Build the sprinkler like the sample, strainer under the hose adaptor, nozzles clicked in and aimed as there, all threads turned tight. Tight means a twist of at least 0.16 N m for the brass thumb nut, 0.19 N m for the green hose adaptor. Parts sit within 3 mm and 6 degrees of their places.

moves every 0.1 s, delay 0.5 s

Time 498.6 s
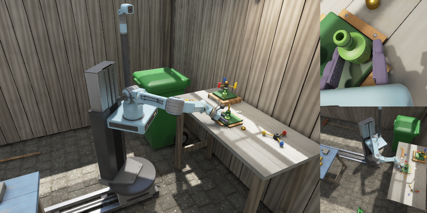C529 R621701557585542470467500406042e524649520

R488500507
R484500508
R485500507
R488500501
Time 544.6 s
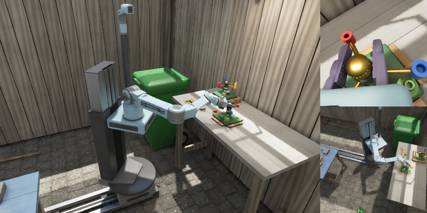C529 R634679575596526493493500400034e527664522

R496500493
R507500493
R515500496
R520500496
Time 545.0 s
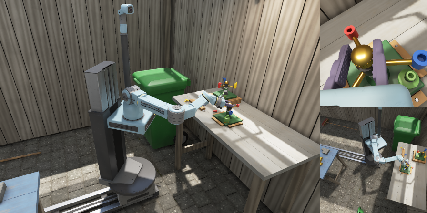C529 R628679576596526493493500400034e524664519

R519500497
R512500502
R504501506
R494501507
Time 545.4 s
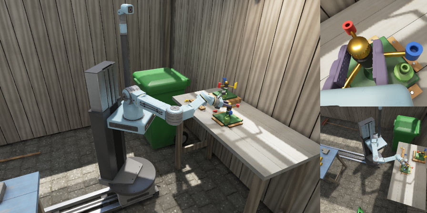C529 R628679575596526494494500400034e524664518

R485500505
R481500503e493505492
R482500502
R488500497
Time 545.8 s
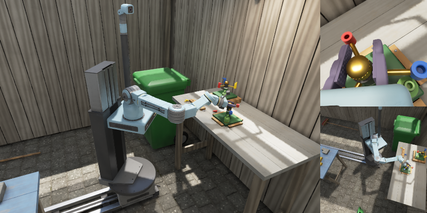C529 R634679575596526493493500400034e527663522

R496499493
R507500492
R515500496
R519500497
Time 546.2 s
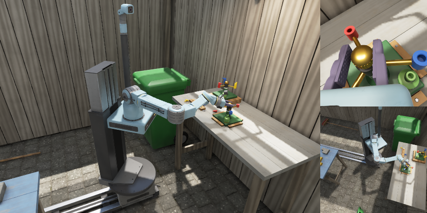C529 R629679576596526493493500400034e524665519

R518500497
R512500502
R504501506
R494501507
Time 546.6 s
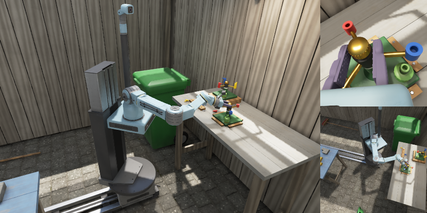C529 R628679575596526494494500400035e524664519

R486500504
R482500503
R482500502
R488500498
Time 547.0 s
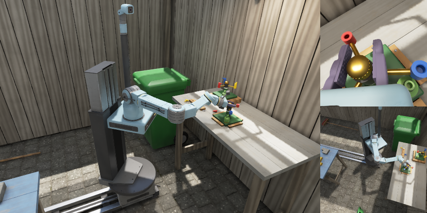C529 R634679575596526493493500400034e527663522

R496499493e494503493
R507500492
R515500496
R519500496
